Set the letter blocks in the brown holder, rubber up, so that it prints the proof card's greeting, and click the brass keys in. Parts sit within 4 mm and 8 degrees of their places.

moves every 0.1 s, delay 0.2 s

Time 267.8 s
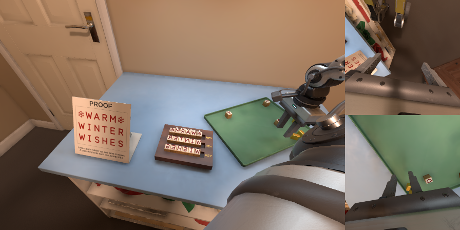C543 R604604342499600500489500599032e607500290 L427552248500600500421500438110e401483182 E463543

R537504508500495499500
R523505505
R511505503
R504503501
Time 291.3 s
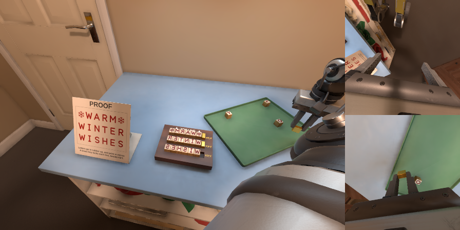C543 R606601342500600500418500558021e606497289 L427552248500600500421500438110e401483182 E463543

R440500485500525501500
R440500485500525501500
R440500485500525501500e480488519
R439500485500525501500
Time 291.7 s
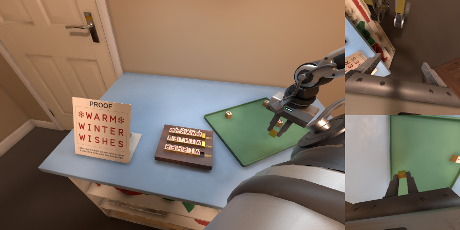C543 R581601336501600500443500582021e597489295 L427552248500600500421500438110e401483182 E463543

R439500485500526501500
R440500485500526501500
R440500485500526501500
R440501485500525501500e477510530
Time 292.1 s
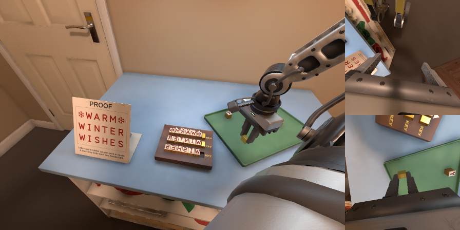C543 R555601329500600500477500597021e587486306 L427552248500600500421500438110e401483182 E463543

R445502487500523500500e477514531
R452503489500521501500e477515529
R467504493500515501500
R482505497500509501500
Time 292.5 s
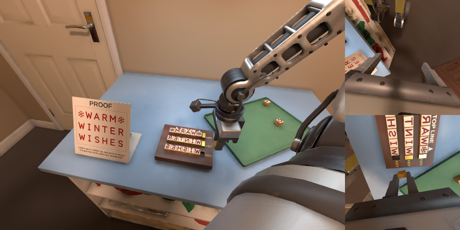C543 R531602323501600500510500599021e577491319 L427552248500600500421500438110e402483182 E463543

R492504500
hold
hold
hold
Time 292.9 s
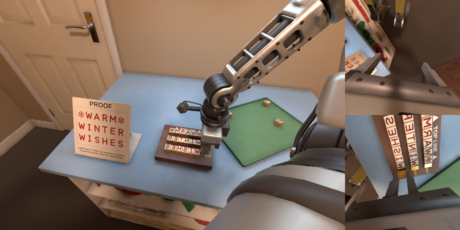C543 R526604321500600500518500598021e573493323 L427552248500600500421500438110e401483182 E463543

hold
R500503500
R500507500
R501509501
R501509500
R500508500
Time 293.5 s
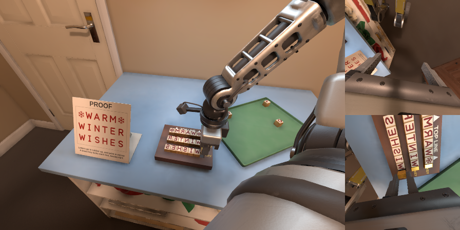C543 R527606322500600500518500598021e572495324 L427552248500600500421500438110e401483182 E463543

R500507500
R500506500
R500505500
R500505500
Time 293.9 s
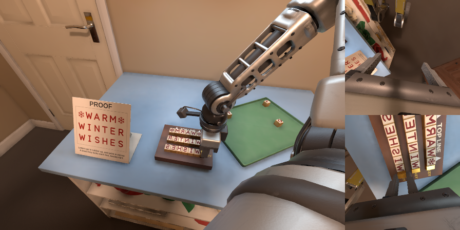C543 R527609322500600500518500598021e571498326 L427552248500600500421500438110e401483182 E463543

R500505500
R500505500
R499504500
R499503500
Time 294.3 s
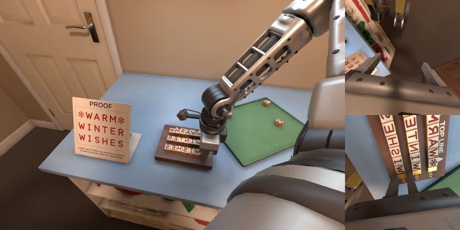C543 R527611322500600500518500598021e571500327 L427552248500600500421500438110e401483182 E463543

R500503500
R500504500
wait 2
R500501500
R500499500
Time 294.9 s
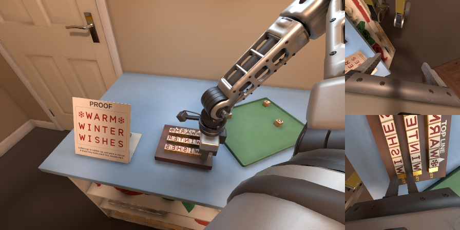C543 R527612322500600500518500598021e571500328 L427552248500600500421500438110e401483182 E463543

R500498500
hold
hold
R500500500
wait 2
